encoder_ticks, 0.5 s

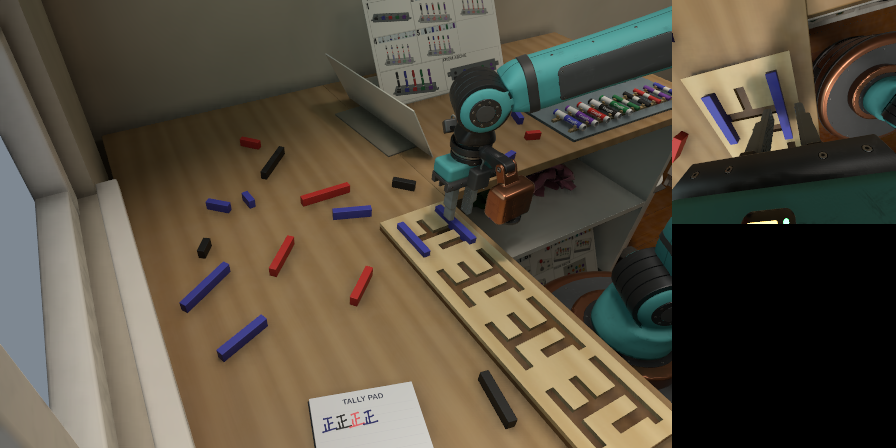R joints -42 -11 122 0 69 -118, 405 305 55, -1 0 -100, -36 -93 0, 30. Base. Camera 92 987 644, 51 -56 -66, -74 -67 -1
1576,1922,3435,2050,2837,711,30,0,0,2048

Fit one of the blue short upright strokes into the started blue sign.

1750,1861,3443,2048,2887,602,30,0,0,2048
